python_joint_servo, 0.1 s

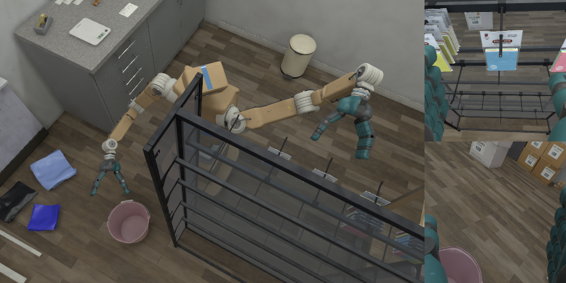R joints 6 33 100 86 -33 12, 629 -264 693, 81 54 -23, 59 -72 38, 156, tips 0 -96 181, 43 93 184, 14 93 184, -14 93 184, -43 93 184. L joints 60 139 43 -59 108 -114, 207 648 1436, 88 6 -47, 5 -100 -4, 148, tips 0 88 181, 43 -85 184, 14 -85 184, -14 -85 184, -43 -85 184. Torso joints 299. Camera 894 418 2385, -43 -17 -88, -46 88 6
right.servo_j([0.111, 0.572, 1.737, 1.502, -0.582, 0.217])
right.gripper.move(0.156)
right.move_thumb(0.000, -0.096, 0.181)
right.move_index(0.043, 0.093, 0.184)
right.move_middle(0.014, 0.093, 0.184)
right.move_ring(-0.014, 0.093, 0.184)
right.move_little(-0.043, 0.093, 0.184)
left.servo_j([1.050, 2.426, 0.755, -1.028, 1.880, -1.996])
left.gripper.move(0.148)
left.move_thumb(0.000, 0.088, 0.181)
left.move_index(0.043, -0.085, 0.184)
left.move_middle(0.014, -0.085, 0.184)
left.move_ring(-0.014, -0.085, 0.184)
left.move_little(-0.043, -0.085, 0.184)
torso.move(0.299)

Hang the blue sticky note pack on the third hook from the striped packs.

right.servo_j([0.112, 0.571, 1.736, 1.500, -0.583, 0.219])
left.servo_j([1.071, 2.439, 0.744, -1.026, 1.883, -1.991])
